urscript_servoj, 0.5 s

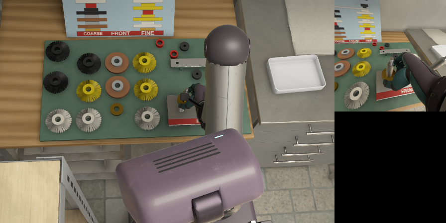R joints 3 46 -7 140 -14 -53 49, 432 1 125, 26 43 -87, 85 -52 0, 26, tips 15 18 124, 15 73 125, 6 45 62, -10 43 56, -22 42 51. Torso joints 846. Base. Camera -134 249 1411, 37 -13 -92, -15 -99 8
servoj([0.0473, 0.8021, -0.1296, 2.4409, -0.2374, -0.9183, 0.8588])
rq_move(186)
set_thumb([0.015, 0.018, 0.124])
set_index([0.015, 0.073, 0.125])
set_middle([0.006, 0.045, 0.062])
set_ring([-0.010, 0.043, 0.056])
set_little([-0.022, 0.042, 0.051])
set_torso([0.846])
set_base([0.000, 0.000, 0.0000])

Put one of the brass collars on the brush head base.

servoj([0.0485, 1.1229, -0.1129, 2.3125, -0.1827, -1.1095, 0.8301])
rq_move(227)
set_thumb([0.016, 0.031, 0.122])
set_index([0.016, 0.059, 0.122])
set_little([-0.021, 0.042, 0.051])
